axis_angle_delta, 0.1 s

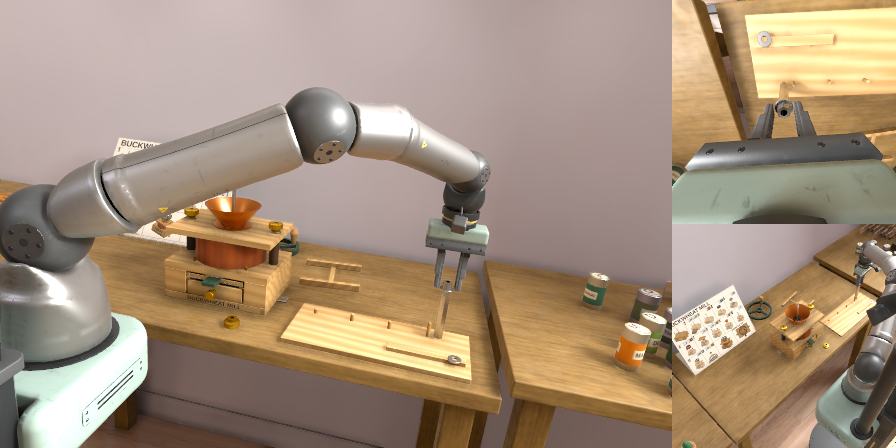R 426 -553 133, 0 0 -100, -1 100 0, 29. Base. Camera -475 -470 499, 94 16 -30, 20 -98 10

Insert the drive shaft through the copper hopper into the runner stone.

gripper: 0.0
